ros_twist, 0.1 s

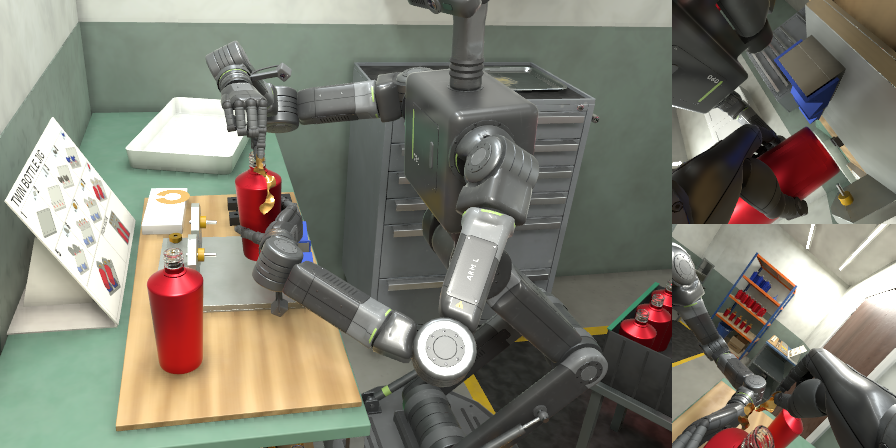R 430 83 320, -6 54 -84, -9 83 55, 0, tips 14 41 125, 16 53 126, 6 44 68, -10 41 61, -21 40 55. L 420 22 147, 48 -87 -9, 88 48 2, 70, tips 17 0 125, 20 -85 126, 5 -85 126, -12 -85 122, -26 -88 109. Base. Camera 554 1194 762, -21 -86 -46, -98 21 5

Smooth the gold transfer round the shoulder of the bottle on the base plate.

right_twist: {linear: {x: 0.039, y: -0.022, z: -0.028}, angular: {x: 0.00, y: 0.00, z: 0.00}}
right_gripper: {position: 0.000}
right_thumb: {thumb_x: 0.000, thumb_y: 0.000, thumb_z: 0.000}
right_index: {index_x: 0.000, index_y: 0.000, index_z: 0.000}
right_middle: {middle_x: 0.000, middle_y: 0.000, middle_z: 0.000}
right_ring: {ring_x: 0.000, ring_y: 0.000, ring_z: 0.000}
right_little: {little_x: 0.000, little_y: 0.000, little_z: 0.000}
left_twist: {linear: {x: 0.000, y: 0.000, z: 0.000}, angular: {x: 0.00, y: 0.00, z: 0.00}}
left_gripper: {position: 0.055}
left_thumb: {thumb_x: -0.013, thumb_y: 0.000, thumb_z: -0.010}
left_index: {index_x: 0.000, index_y: 0.000, index_z: 0.000}
left_middle: {middle_x: 0.000, middle_y: 0.000, middle_z: 0.000}
left_ring: {ring_x: 0.000, ring_y: 0.000, ring_z: 0.000}
left_little: {little_x: 0.000, little_y: 0.000, little_z: 0.000}
cmd_vel: {linear: {x: 0.000, y: 0.000}, angular: {z: 0.00}}
